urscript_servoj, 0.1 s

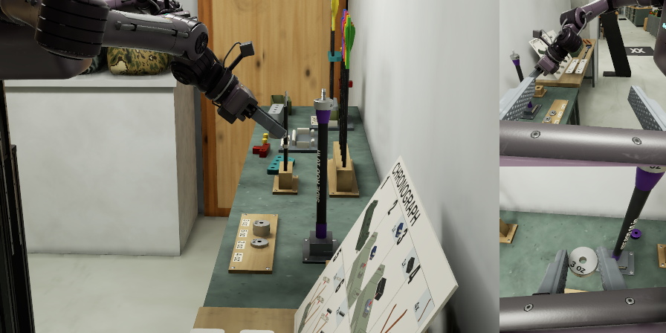R joints 80 63 -96 126 -38 -50 -57, 533 -169 232, 77 8 -64, 11 -99 0, 34. L joints -48 54 48 139 -50 52 -138, 296 156 382, 9 -99 -7, -99 -8 -14, 110. Torso joints 781. Base. Camera 478 -1564 583, 0 96 -29, 100 0 -1
servoj([1.3957, 1.0934, -1.6834, 2.2051, -0.6716, -0.8783, -0.9969]) # right
rq_move(176) # right
servoj([-0.8461, 0.9400, 0.8345, 2.4285, -0.8711, 0.9156, -2.4139]) # left
rq_move(0) # left
set_torso([0.781])
set_base([0.000, 0.000, 0.0000])

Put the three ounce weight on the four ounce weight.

servoj([1.4712, 1.1157, -1.5696, 2.2106, -0.9436, -0.8018, -0.8002]) # right
rq_move(198) # right
servoj([-0.8461, 0.9402, 0.8354, 2.4284, -0.8715, 0.9158, -2.4136]) # left
